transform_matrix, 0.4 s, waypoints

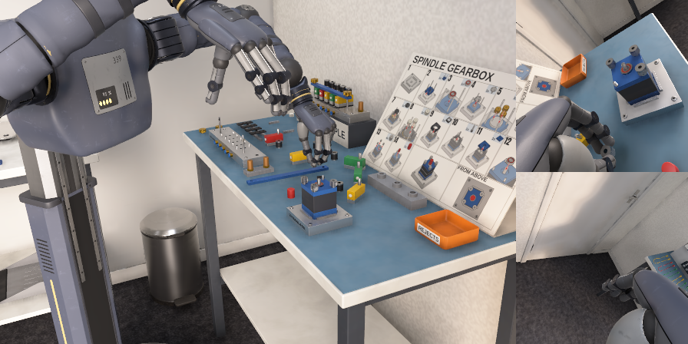R 559 -183 384, 0 0 -100, 100 0 0, 96, tips 15 -12 123, 21 106 124, 4 106 125, -13 107 122, -28 104 102. L 436 312 97, -1 0 -100, -93 37 1, 7, tips 15 -35 124, 24 -58 125, 6 -57 125, -10 -43 56, -22 -41 51. Base. Camera 939 -806 575, -47 80 -38, 87 49 -5
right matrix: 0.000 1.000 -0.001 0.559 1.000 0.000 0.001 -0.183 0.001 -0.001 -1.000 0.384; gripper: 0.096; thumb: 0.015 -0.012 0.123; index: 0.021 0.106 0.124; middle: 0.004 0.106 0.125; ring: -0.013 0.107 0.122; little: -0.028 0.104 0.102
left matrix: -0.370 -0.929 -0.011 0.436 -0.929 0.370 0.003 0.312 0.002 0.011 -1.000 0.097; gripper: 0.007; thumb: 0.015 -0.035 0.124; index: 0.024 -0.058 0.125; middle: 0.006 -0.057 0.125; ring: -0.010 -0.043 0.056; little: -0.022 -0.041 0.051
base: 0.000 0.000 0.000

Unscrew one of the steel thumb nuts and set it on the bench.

right matrix: 0.000 1.000 -0.001 0.559 1.000 0.000 0.000 -0.183 0.000 -0.001 -1.000 0.383
left matrix: -0.755 -0.656 -0.004 0.437 -0.656 0.755 0.003 0.314 0.001 0.005 -1.000 0.058; gripper: 0.000; thumb: 0.016 -0.044 0.121; index: 0.022 -0.052 0.123; middle: 0.006 -0.053 0.123; little: -0.021 -0.041 0.051
